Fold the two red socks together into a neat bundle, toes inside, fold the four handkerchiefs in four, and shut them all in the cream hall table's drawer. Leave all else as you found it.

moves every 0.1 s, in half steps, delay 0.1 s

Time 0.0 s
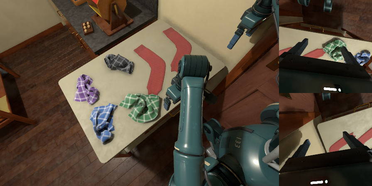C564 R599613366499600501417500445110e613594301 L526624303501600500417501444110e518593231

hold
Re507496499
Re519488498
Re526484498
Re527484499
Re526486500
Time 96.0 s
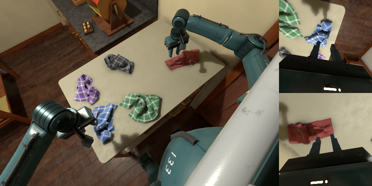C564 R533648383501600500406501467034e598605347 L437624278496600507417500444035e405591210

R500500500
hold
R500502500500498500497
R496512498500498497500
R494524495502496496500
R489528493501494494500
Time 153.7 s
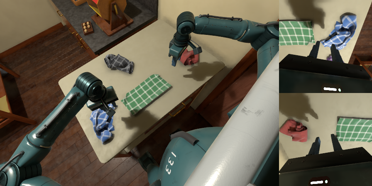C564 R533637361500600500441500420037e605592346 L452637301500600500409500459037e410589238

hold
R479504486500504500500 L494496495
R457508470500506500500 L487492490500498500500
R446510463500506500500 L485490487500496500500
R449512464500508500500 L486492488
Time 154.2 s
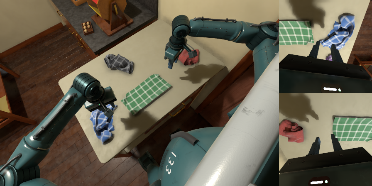C564 R527638357500600500438500421037e601592348 L450636300500600500409500459037e409589237

R450512465500508500500 L487492487
R450510465501506502500 L486490488500498500500
R450508465501506502500 L486490488500496500500
R449510464500508500500e448502508 L486492488
R447510465500508500500e449498506 L486492488498498501500
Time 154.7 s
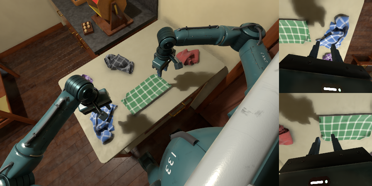C564 R513641347500600500433500426037e589594351 L447633297500600500410500456037e408588232

R447508465500508500500 L486490488
R450510465500508500500 L487490487500498500500
R450510465500506500500 L487492487
R449510464498506501500 L486492488500498500500
R447510465498508501500 L485490487500496500500
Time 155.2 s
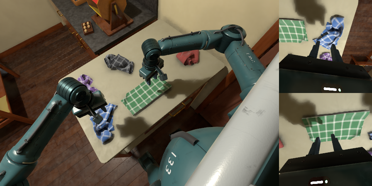C564 R499643338501600500428501431037e574595351 L443631293500600500411500455037e407587228

R449510464500508500500 L486490488
R450510465501506502497 L486490488500498500500
R450510465501506502500 L486492488500498500500
R449510464500508500500 L487492487
R449510464500508500500e445498485 L486490488500498500500
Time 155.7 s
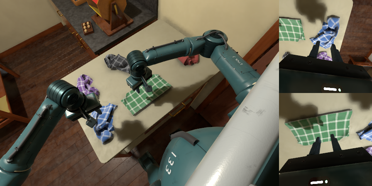C564 R485646328500600501423500436034e558597349 L439628290500600500412500453037e406586224

R451512467500506500500 L485490487498496501500
R461522472 L484492482498494501500
R471536479 L481492479500494500500
R476542483 L479492476500494500500
R476542483 L479492476500492500500
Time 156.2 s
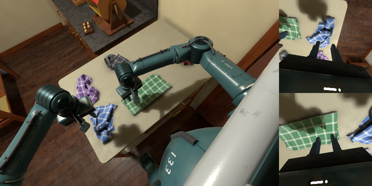C564 R475653320501600501421501439034e546599344 L435626285500600500414500449037e405586218

R475542481 L477494477500492500500
R479538483 L478494479500492500500
R487524490 L487496487
L496498495
hold
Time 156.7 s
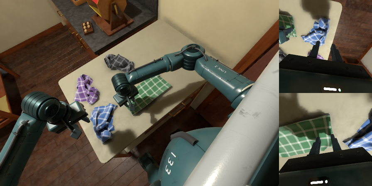C564 R470661317501600501421501438034e540605340 L430624280500600500417500444037e405586211

hold
R498500501
R498504501
R500508500
R502510499
R500512500
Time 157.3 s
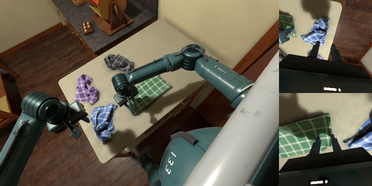C564 R470662317500600501421501438034e540605340 L430624280500600500417500444037e405586211

R500512500
R500510500
R500510500
R500510500
R500510500
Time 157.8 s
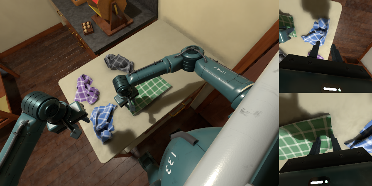C564 R470665317500600501421501438034e540607340 L430624280500600500417500444037e405586211

R500510500
hold
R500500500
hold
hold
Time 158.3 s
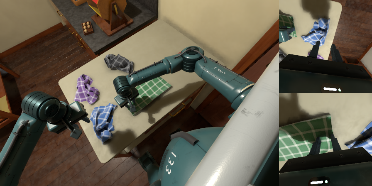C564 R470666317500600501421501438034e541607340 L430624280500600500417500444037e405586211

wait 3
R500502500
R500504500
R500506500
R500508500
hold
hold
R500508500500502500496
R501508502
hold
hold
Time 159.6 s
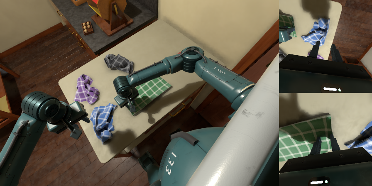C564 R469666317500600501421500439030e541607340 L430624280500600500417500444037e405586211

R504508502499500498496
hold
hold
R504508502502500499500
R504510502502500499496
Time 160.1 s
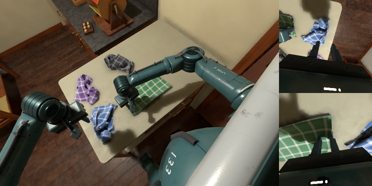C564 R470666317500600500421500439026e541608340 L430624280500600500417500444037e405586211

hold
hold
R505508504
R505508504499500498495
hold
R504510502
